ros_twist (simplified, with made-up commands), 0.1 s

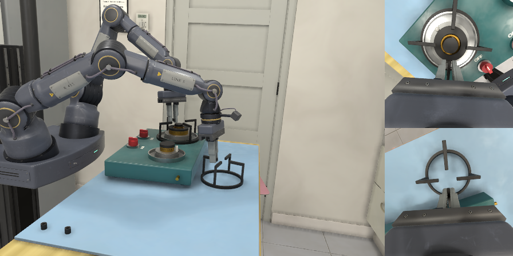R 658 -39 937, 13 -4 -99, -24 -97 0, 6. L 451 207 997, 10 -10 -99, -68 -73 0, 15. Base. Camera 763 -989 1274, -18 95 -24, 98 20 5

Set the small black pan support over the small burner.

right_twist: {linear: {x: 0.000, y: -0.001, z: 0.050}, angular: {x: 0.00, y: 0.00, z: 0.00}}
right_gripper: {position: 0.000}
left_twist: {linear: {x: 0.000, y: 0.001, z: 0.081}, angular: {x: -0.01, y: 0.03, z: 0.00}}
left_gripper: {position: 0.055}
cmd_vel: {linear: {x: 0.000, y: 0.000}, angular: {z: 0.00}}
